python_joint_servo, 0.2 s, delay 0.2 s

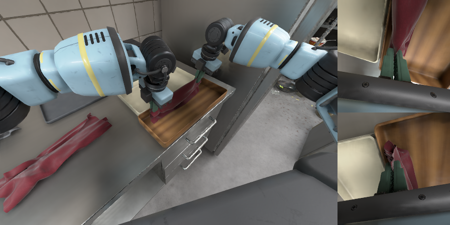R joints 121 40 -86 74 89 -83 -85, 653 -273 66, 19 11 -98, -85 -48 -22, 3. L joints 128 2 -94 82 -92 91 18, 523 -43 64, 18 10 -98, -86 -47 -21, 4. Torso joints 380. Base. Head -14 49. Camera 200 -19 400, 64 -16 -75, -24 -97 0
right.servo_j([2.105, 0.698, -1.499, 1.294, 1.547, -1.442, -1.487])
right.gripper.move(0.003)
left.servo_j([2.226, 0.033, -1.647, 1.428, -1.612, 1.583, 0.319])
left.gripper.move(0.004)
torso.move(0.380)
base.move(0.000, 0.000, 0.000)
head.move(-0.247, 0.850)

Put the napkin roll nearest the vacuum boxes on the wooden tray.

right.servo_j([2.000, 0.934, -1.436, 1.614, 1.447, -1.147, -1.393])
right.gripper.move(0.000)
left.servo_j([2.284, -0.062, -1.761, 1.561, -1.785, 1.623, 0.543])
left.gripper.move(0.000)
